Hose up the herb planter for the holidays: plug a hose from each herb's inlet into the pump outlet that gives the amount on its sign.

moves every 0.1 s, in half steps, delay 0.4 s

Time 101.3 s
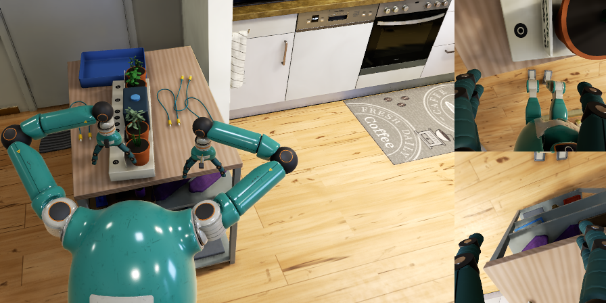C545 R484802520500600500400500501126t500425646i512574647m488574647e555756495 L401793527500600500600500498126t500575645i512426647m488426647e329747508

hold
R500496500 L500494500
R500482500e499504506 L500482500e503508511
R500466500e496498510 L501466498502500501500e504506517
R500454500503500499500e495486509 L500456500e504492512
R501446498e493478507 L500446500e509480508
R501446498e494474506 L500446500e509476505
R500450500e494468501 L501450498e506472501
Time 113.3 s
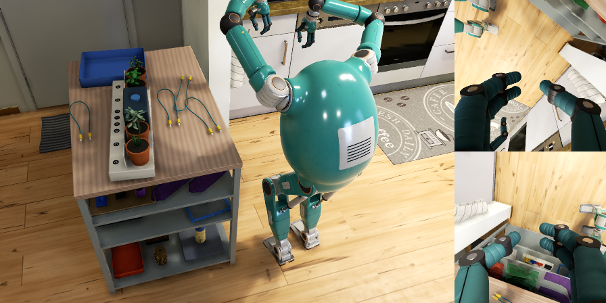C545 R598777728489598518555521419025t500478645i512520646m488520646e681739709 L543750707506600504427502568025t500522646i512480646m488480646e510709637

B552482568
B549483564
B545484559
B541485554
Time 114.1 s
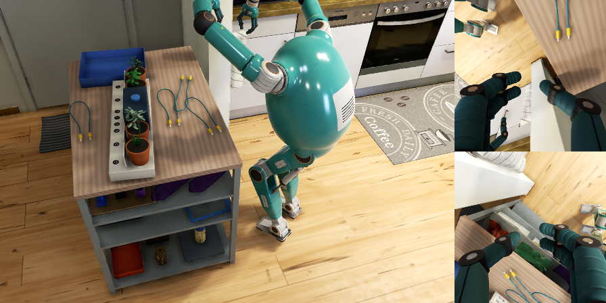C545 R528778758483598512583521448025t500478645i512520646m488520646e609739775 L486750716504600506405502532025t500522646i512480646m488480646e484709639

B516493523
B512495516
B507497508
hold
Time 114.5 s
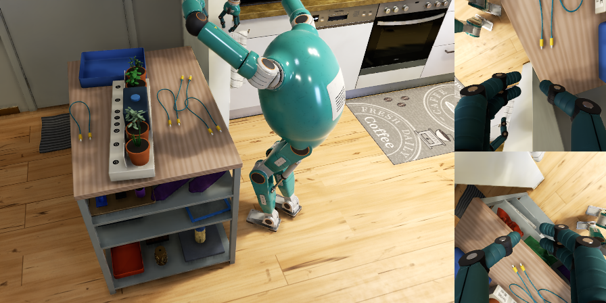C545 R506778761482598510589521458025t500478645i512520646m488520646e583739789 L470750714503600507402502520025t500522646i512480646m488480646e476709637

hold
hold
hold
hold
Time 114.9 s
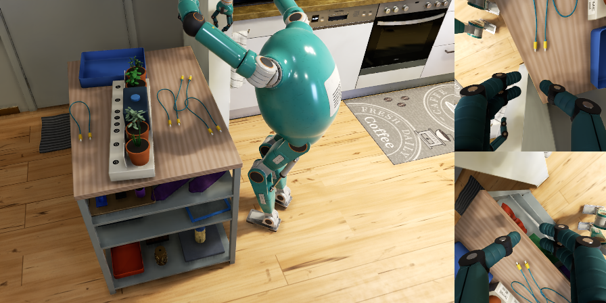C545 R498778761481598509590521462025t500478645i512520646m488520646e572739793 L464750713503600507401502516025t500522646i512480646m488480646e473709636

L497522501
L497546498
L493576496500498500500
L489596495
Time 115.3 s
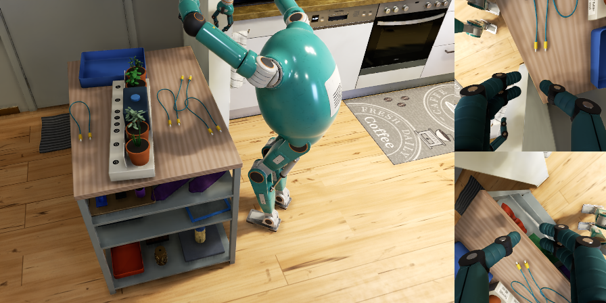C545 R499777761481598509590521462025t500478645i512520646m488520646e573739793 L465750713503600507401502517025t500522646i512480646m488480646e473708636

L486610496498498499500
L486612496498498499500
L487612494500498500500
L487610494500498500500
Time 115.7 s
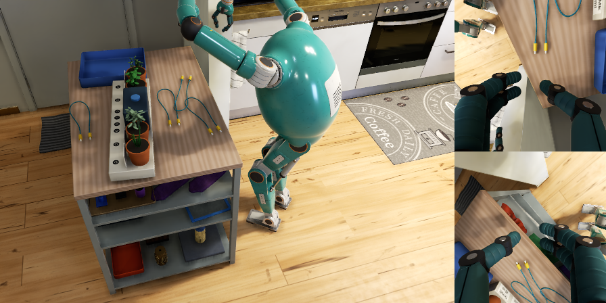C545 R499777761481598509590521462025t500478645i512520646m488520646e573739793 L464762713503600507401502516025t500522646i512480646m488480646e471712635

L487608494500498500500
L489602495500498500500
L492580497
L494554499500498500500
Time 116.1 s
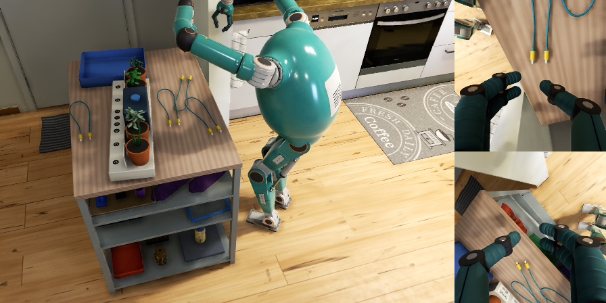C545 R499777761481598509590521462025t500478645i512520646m488520646e572739793 L461786712503600506401502515025t500522646i512480646m488480646e466724633

L496526500
hold
hold
L504522498t500499500
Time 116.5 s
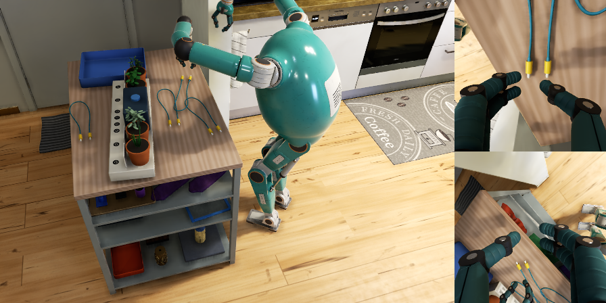C545 R499777761481598509590521462025t500478645i512520646m488520646e572739793 L459806711503600506401503513025t500522646i512480646m488480646e463735633

L507548497t500495498i500503499m500503499
L508562498t500498500i500501500m500501500e498524503
L506560501t500495498i500504499m500504499
L503548502t500491497i500507498m500507498
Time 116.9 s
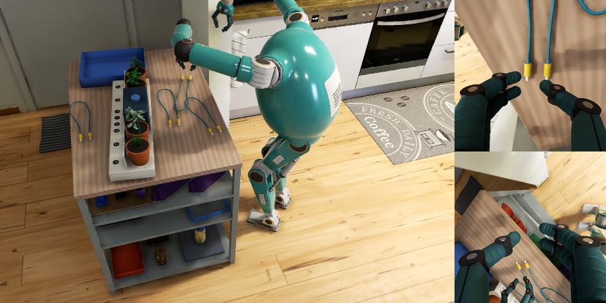C545 R499777761481598509590521462025t500478645i512520646m488520646e572739793 L459807711503600506401502513025t500522646i512480646m488480646e463736633

L500532500t500502501i500500501m500500501
L500516500
L500510500t500506502
hold
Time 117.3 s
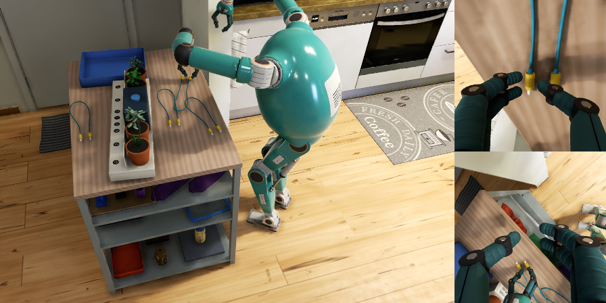C545 R499778761481598509590521462025t500478645i512520646m488520646e572739793 L461820711504600506401503513018t500517644i512482646m488482646e462741634

L500502500i500499500m500499500
hold
hold
L500504500t500495500i500505500m500505500
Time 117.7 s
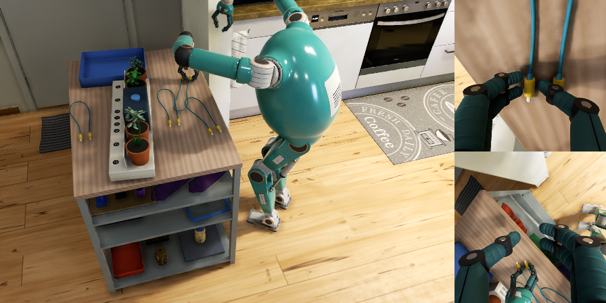C545 R499777761481598509590521462025t500478645i512520646m488520646e572739793 L461823711503600506401503513020t500519645i512482647m488482647e462744634

L502508501
Li500505500m500505500
Lt500495500i500505500m500506500
Lt500498500i500505500m500506500
Lt500501500i500505500m500501500
Lt500499500i500501500m500503499
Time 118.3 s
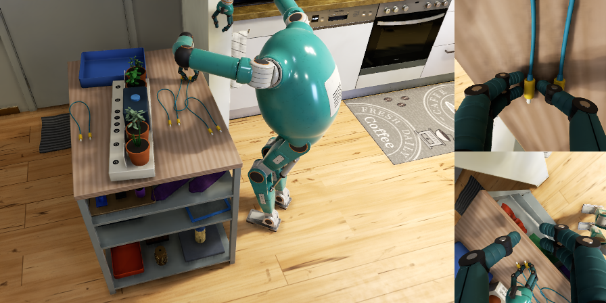C545 R499777761481598509590521462025t500478645i512520646m488520646e572739793 L461824711504600506401503513015t500516645i512484647m488485647e463744635

Lt500486494i500509496m500511495
Lt500474486i500518491m500520490
L498502499t500467480i500525487m500527486
L498492499t500469481
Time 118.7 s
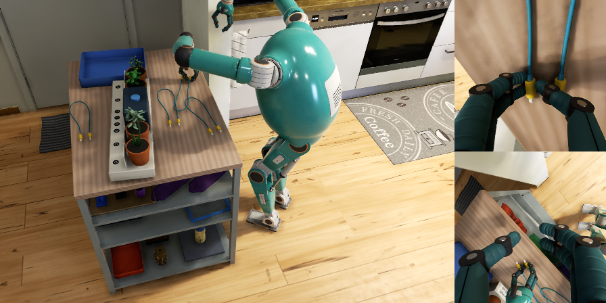C545 R499777761481598509590521462025t500478645i512520646m488520646e572739793 L461824711504600506401503513011t500515646i512488647m488487648e463744635

L500478500
L502462497502504501500
L502452489502514504500
L504448479503530507500
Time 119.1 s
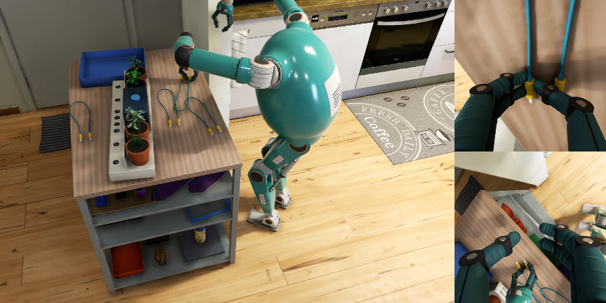C545 R499777761481598509590521462025t500478645i512520646m488520646e572739793 L461824711504600506401503513006t500512644i512489646m488489647e463744635

L506450468503544511500
L505452461503550514500
L505452461503554514500
L508452460502554513500
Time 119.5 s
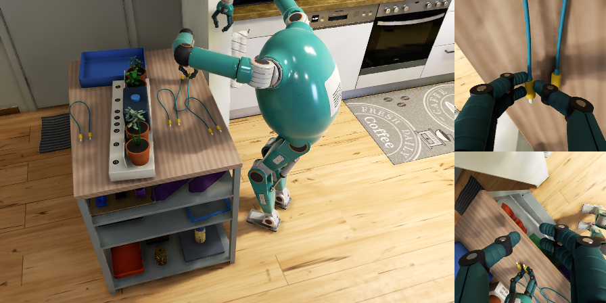C545 R499777761481598509590521462025t500478645i512520646m488520646e572739793 L461817710502600507401501517006t500512644i512490646m488489647e462740632

L505452461500554514500
L505452461499554516500e504466451
L506454459498554515500e507466455
L506452459498554515500
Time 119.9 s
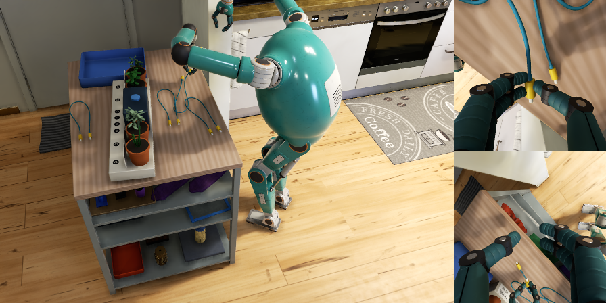C545 R499777761481598509590521462025t500478645i512520646m488520646e572739793 L462807702496599510414492550006t500512644i512490646m488489647e461733622

L506454459498554515500
L507450462497554517500
L506456464495550516500
L503466472496540514500
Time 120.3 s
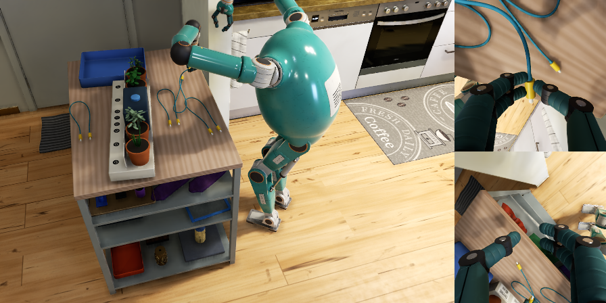C545 R499777761481598509590521462025t500478645i512520646m488520646e573739793 L463796694489598514442483580006t500512644i512490646m488489647e462726612

L503478480496528510500
L502488489
hold
L500500500500500500500
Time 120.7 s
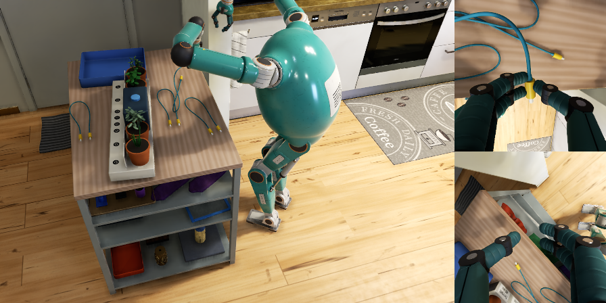C545 R499777761481598509590521462025t500478645i512520646m488520646e572739793 L464786686484597517479480596006t500512644i512490646m488489647e464722601

hold
hold
B500500507
B500501519
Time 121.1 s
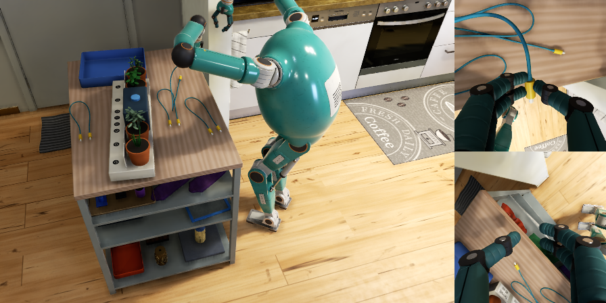C545 R499777761481598509590521462025t500478645i512520646m488520646e572739793 L464783683481597518492480598006t500512644i512490646m488489647e464720598

B499502534
B499502547
B500503557
B500503566
B500503572
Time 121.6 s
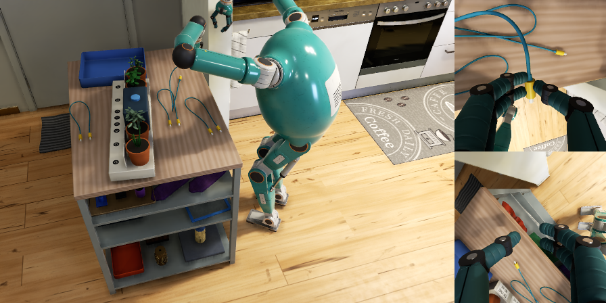C545 R496777759481598508591521464025t500478645i512520646m488520646e569739793 L463783680481597517490481598006t500512644i512490646m488489647e466720595

B500503575
B500503576
B499503574
B499503568
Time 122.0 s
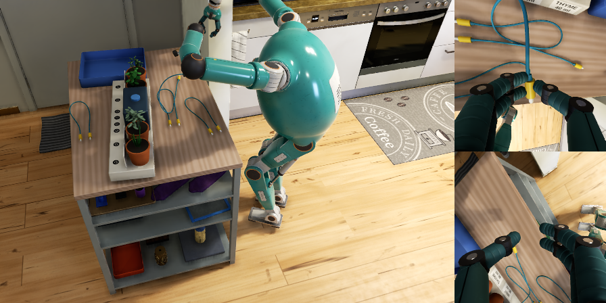C545 R480777743480598505596521479025t500478645i512520646m488520646e547739788 L460783660478597514475480595006t500512644i512490646m488489647e477720576

B500503561
B500503551
B500502539
B500501526
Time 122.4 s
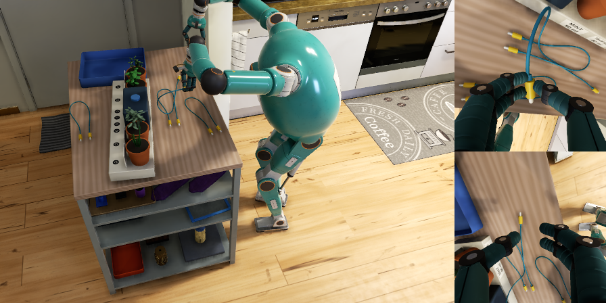C545 R463777717479598501598521501025t500478645i512520646m488520646e517739775 L462783631476597509454480587006t500512644i512490646m488489647e497720553

B500500512
hold
L499500502
hold
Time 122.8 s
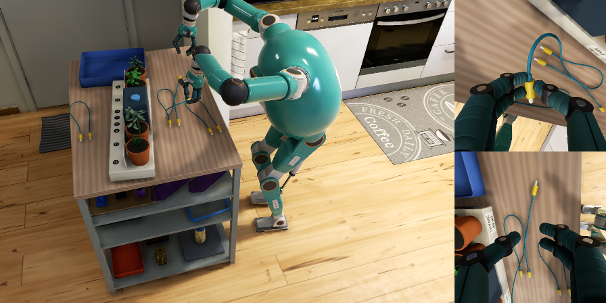C545 R454777696479598498596521517025t500478645i512520646m488520646e499739763 L467783611475597505441480578006t500512644i512490646m488489647e513720540

hold
R499510478499500497500 L496504491497508501500
R498520454500500496500 L493510484493516503500
R495532424500498493500 L490516475492522505500
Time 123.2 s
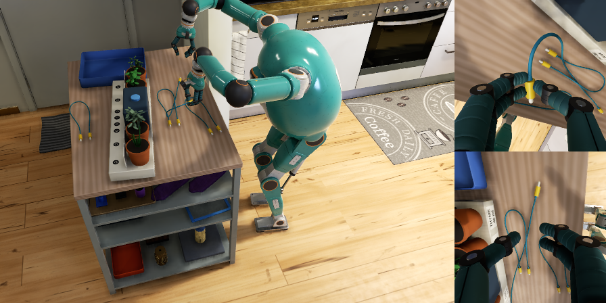C545 R453777694479598497596521519025t500478645i512520646m488520646e497739761 L468783609475597505439480577006t500512644i512490646m488489647e516720539

R493540404499498490500 L487518471491526504500
R494546395497498489500 L483520466488532504500
R495548394499498490500 L483522463487536506500
R494546393499498490500 L482522461487536506500
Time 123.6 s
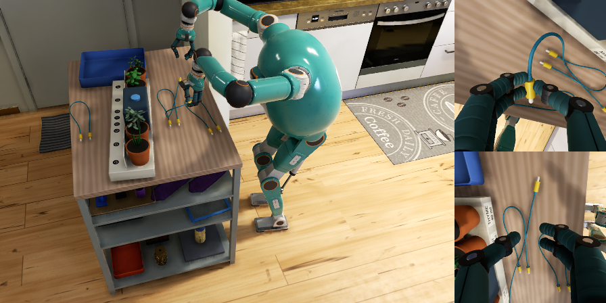C545 R453780689481598497596519519025t500478645i512520646m488520646e493741758 L467784608474596504444482581006t500512644i512490646m488489647e516721538

R494546393497498489500 L483524459485536505500
R494548395497498489500 L482524461485536505500
R494546395497498489500e483518402 L484524462485534505500
R494544395499498490500 L486520465488532504500
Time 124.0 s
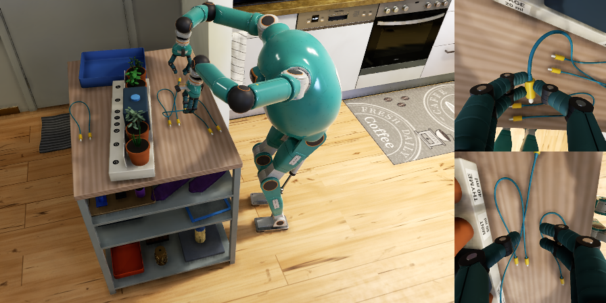C545 R452790665490599496597511520025t500478645i512520646m488520646e480749734 L463789600471596502468488594006t500512644i512490646m488489647e519725533

R497542399498498492500 L487516471488528504500
R497538421497498493500 L490516478489522503500
R496524446498498496500 L492510483492516502500
R498512473 L496506491
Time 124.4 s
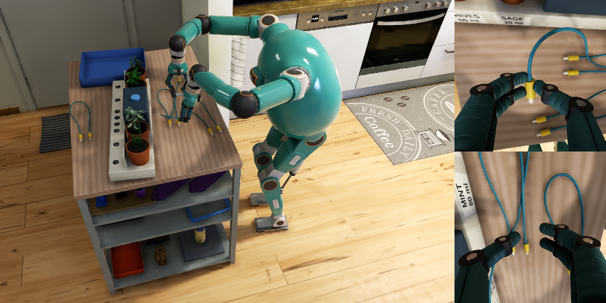C545 R451800642499600495598502522025t500478645i512520646m488520646e476753712 L459794591468595500494498600006t500512644i512490646m488489647e522727530

R501504491498500499500 L499502497499502502500
hold
L500498500500500500500
hold
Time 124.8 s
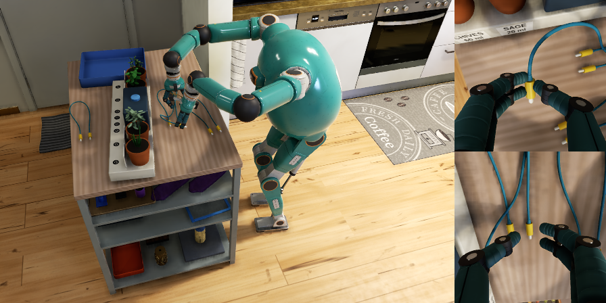C545 R451806627503600494597498523025t500478645i512520646m488520646e476756700 L457796587466594499508504600006t500512644i512490646m488489647e523728529

hold
L500500500
R500504500
R501522494t500506498i500496499m500496499
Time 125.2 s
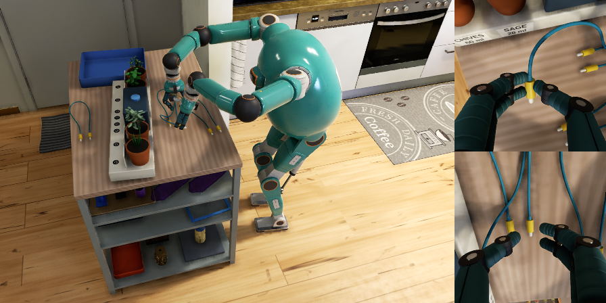C545 R451807626504600494597498523025t500478645i512520646m488520646e476756700 L457796587466594499509504599006t500512644i512490646m488489647e523728528

R502544489t500502500i500498500m500498500
R501560487t500507498i500495499m500495499
R502562489t500499501i500501501m500501501
R503550492i500501501m500501501
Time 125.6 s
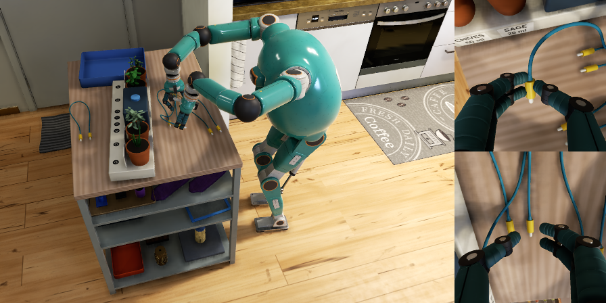C545 R451809626504600494597498523024t500479645i512520646m488520646e477757699 L457796587466594499509504600006t500512644i512490646m488489647e523728528

R502532497
R501520498
R500512500
hold
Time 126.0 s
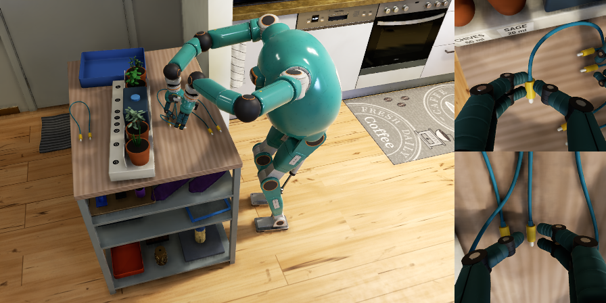C545 R451820624504600494597497523018t500482645i512518646m488518646e478762697 L457796587466594499509504600006t500512644i512490646m488489647e523728529

hold
R499502502500502500500t500504500i500495500m500495500
R501504503t500505500
Ri500494500m500494500
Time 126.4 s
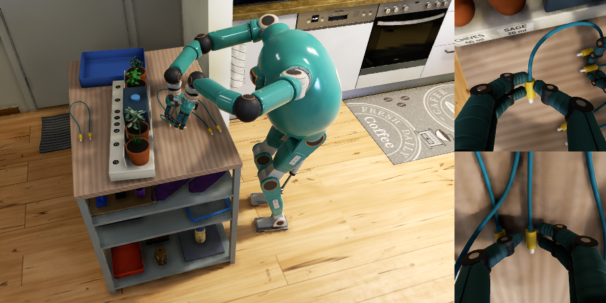C545 R452823623504600493597498523021t500481645i512519647m488519647e478765697 L457796587466594499509504600006t500512644i512490646m488489647e523728529

Rt500505500i500494500m500494500
Rt500505500i500494500m500494500
Rt500499500i500494500m500500499
Rt500506497i500495498m500494497
Rt500519491i500486494m500484493
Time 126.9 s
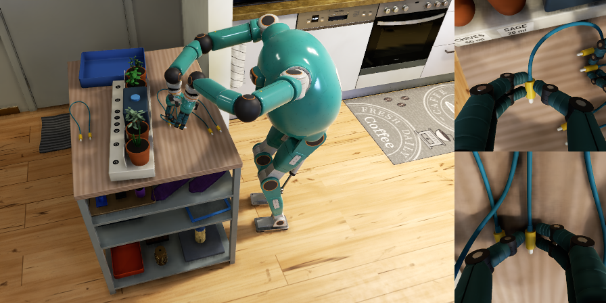C545 R452823624504600493597498522012t500485645i512515647m488514647e478765697 L457796587466594499509504600006t500512644i512490646m488489647e523728529

Rt500530483i500478489m500476489
Rt500531481i500476487m500474487
R500494500i500476487
R500482500
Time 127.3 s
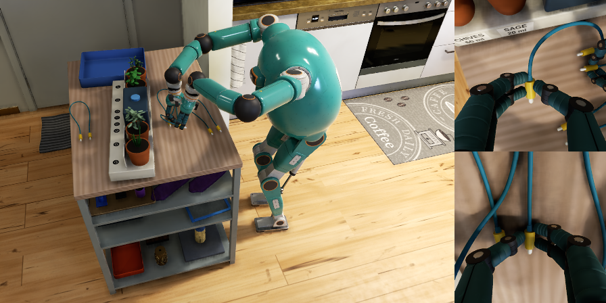C545 R452823624504600494598498522009t500486645i512512647m488512647e478765697 L457796587466594499509504600006t500512644i512490646m488489647e523728529

R501460498
R501444498e493464500
R499426497
R500418496 L503500499500502500500e501492503
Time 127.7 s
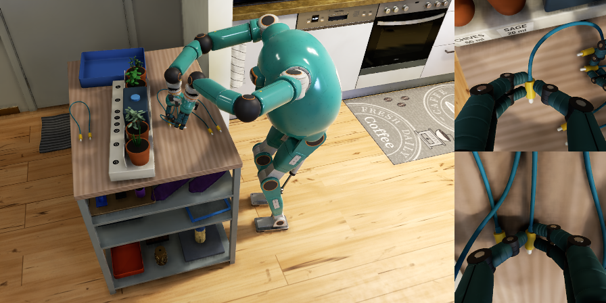C545 R452823624504600494598498522006t500488644i512511646m488511646e478765697 L457797587466594499509504600006t500512644i512490646m488489647e523728529

R501412494 L513502498498510496500
R502418497 L527506498494520491500
R501436498 L547512496491534485500
R501458498 L561516496488544481500
